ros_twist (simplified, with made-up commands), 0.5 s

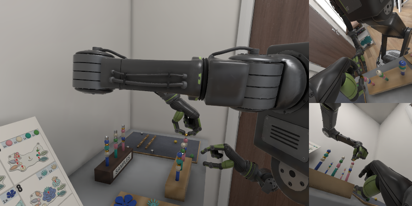R 315 137 60, 41 87 -26, 27 16 95, 15, tips 15 26 125, 15 68 125, 7 43 74, -10 40 66, -22 39 60. L 328 213 146, -1 0 -100, 35 94 0, 1, tips 18 -34 106, 19 -56 108, 6 -44 64, -10 -42 57, -22 -41 52. Base. Camera -271 478 404, 95 -23 -21, -22 -97 3

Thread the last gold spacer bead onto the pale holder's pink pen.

right_twist: {linear: {x: 0.000, y: 0.000, z: 0.000}, angular: {x: 0.00, y: 0.00, z: 0.00}}
right_gripper: {position: 0.015}
right_thumb: {thumb_x: 0.000, thumb_y: 0.000, thumb_z: 0.000}
right_index: {index_x: 0.000, index_y: 0.000, index_z: 0.000}
right_middle: {middle_x: 0.000, middle_y: 0.000, middle_z: 0.000}
right_ring: {ring_x: 0.000, ring_y: 0.000, ring_z: 0.000}
right_little: {little_x: 0.000, little_y: 0.000, little_z: 0.000}
left_twist: {linear: {x: 0.000, y: 0.000, z: -0.007}, angular: {x: 0.00, y: 0.00, z: 0.00}}
left_gripper: {position: 0.000}
left_thumb: {thumb_x: 0.000, thumb_y: 0.000, thumb_z: 0.000}
left_index: {index_x: 0.000, index_y: 0.000, index_z: 0.000}
left_middle: {middle_x: 0.000, middle_y: 0.000, middle_z: 0.000}
left_ring: {ring_x: 0.000, ring_y: 0.000, ring_z: 0.000}
left_little: {little_x: 0.000, little_y: 0.000, little_z: 0.000}
cmd_vel: {linear: {x: 0.000, y: 0.000}, angular: {z: 0.000}}
